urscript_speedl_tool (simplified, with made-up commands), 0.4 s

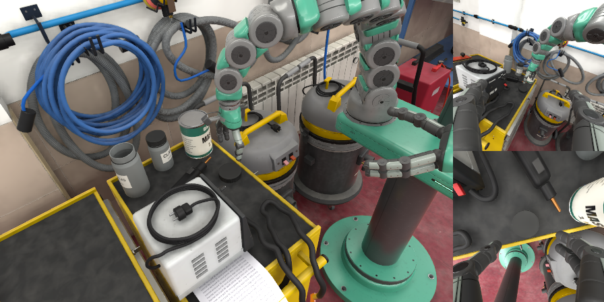R -40 617 709, -5 100 -4, -43 1 90, 87, tips 0 -52 145, 12 52 147, -12 52 147. L 269 394 446, -79 22 57, 53 -22 82, 126, tips 0 75 145, 12 -74 147, -12 -74 147. Camera 1546, -6 67 74, 100 9 0

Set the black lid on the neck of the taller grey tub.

right: speedl(in_tool([0.019, -0.024, 0.071, -0.03, -0.14, 0.05]), a=5)
right: rq_move(78)
right: set_thumb([0.000, 0.000, 0.000])
right: set_index([0.000, 0.000, 0.000])
right: set_middle([0.000, 0.000, 0.000])
left: speedl(in_tool([0.000, 0.000, 0.000, 0.00, 0.00, 0.00]), a=5)
left: rq_move(0)
left: set_thumb([0.000, 0.000, 0.000])
left: set_index([0.000, 0.000, 0.000])
left: set_middle([0.000, 0.000, 0.000])
